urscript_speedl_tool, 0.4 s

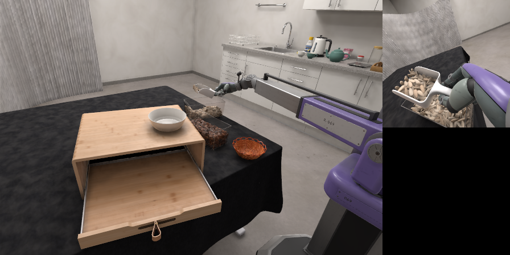R 170 449 1303, -78 48 -41, -43 7 90, 12, tips 15 32 121, 24 61 123, 6 57 122, -8 29 64, -17 31 57. Camera 594, 2 47 88, 100 -4 0

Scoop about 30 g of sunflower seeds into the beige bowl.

speedl(in_tool([-0.031, 0.004, 0.032, -0.01, -0.70, 0.08]), a=5)
rq_move(255)
set_thumb([0.000, 0.000, 0.000])
set_index([0.000, 0.000, 0.000])
set_middle([0.000, 0.000, 0.000])
set_ring([0.000, 0.000, 0.000])
set_little([0.000, 0.000, 0.000])
